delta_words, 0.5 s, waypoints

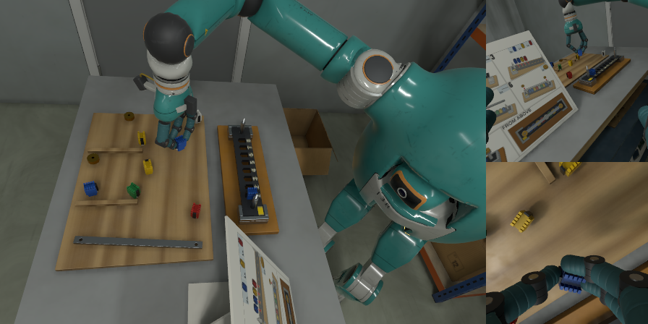R -69 491 438, 2 100 4, 42 -5 91, 8, tips 0 -14 144, 12 3 142, -12 19 147. L 387 370 41, -80 20 56, 60 28 75, 126, tips 0 75 145, 12 -74 147, -12 -74 147. Base. Camera 1439, 12 78 62, 99 -15 0

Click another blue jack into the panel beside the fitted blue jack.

R right 127 down 1 near 51 cw 30 tipright 2 close 8t500513495i500500500m500478492 L right 0 B500500500
